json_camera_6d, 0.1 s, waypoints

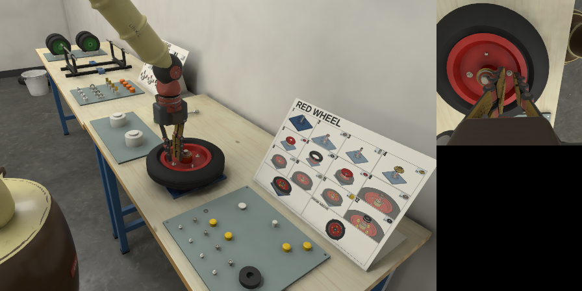R -144 28 968, -2 86 52, -83 27 -49, 16. Base. Camera 612, 3 -86 -52
{"arm": {"position": [-0.144, 0.028, 0.968], "rotation": [0.558, 0.441, -0.703, -0.829, 0.272, -0.488], "gripper": 0.016}, "base": [0.000, 0.000, 0.000]}

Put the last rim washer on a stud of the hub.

{"arm": {"position": [-0.139, 0.007, 0.944], "rotation": [0.566, 0.433, -0.702, -0.824, 0.274, -0.496], "gripper": 0.020}, "base": [0.000, 0.000, 0.000]}
